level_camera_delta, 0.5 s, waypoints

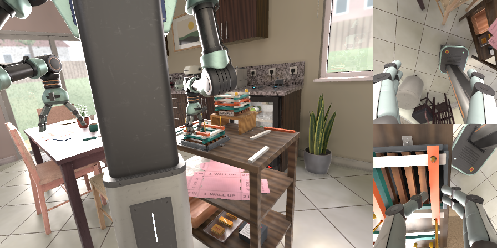R 20 301 996, -1 100 1, -69 0 -72, 26, tips 0 -22 145, 12 21 147, -12 21 147. L -515 164 783, 0 100 0, 97 0 25, 126, tips 0 75 145, 12 -74 147, -12 -74 147. Base. Camera 385, -2 26 97, 100 9 0

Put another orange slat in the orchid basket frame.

R532432509500501500495t500503500i500498499m500497500 L500500500500500500500
